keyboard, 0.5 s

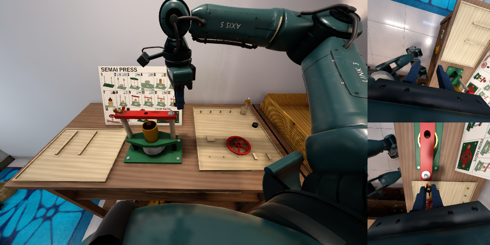R -14 218 334, 1 100 0, -26 0 97, 15. L -368 165 78, 0 100 0, 1 0 100, 42. Base. Head -24 42. Camera 466, 0 67 74, 100 0 0

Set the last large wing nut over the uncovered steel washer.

R> a11 r5 s2 q4 x14
